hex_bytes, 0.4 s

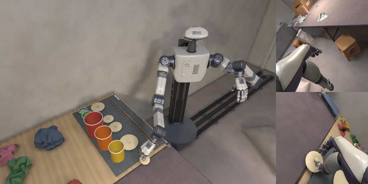R 30 1201 777, -20 98 6, -66 -8 -74, 27, tips 15 26 124, 24 68 125, 6 68 125, -10 40 66, -22 39 60. L 698 911 1090, 0 100 0, -4 0 100, 96, tips 15 12 123, 21 -106 124, 4 -106 125, -13 -107 122, -28 -104 102. Base. Camera 1253, -1 62 78, 100 2 0

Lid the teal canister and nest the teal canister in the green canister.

8087F48448197FD7F9B71800800800800800800800800800800800800800800800800800800800800800000800800800800800800800800800800800800800800800800800800
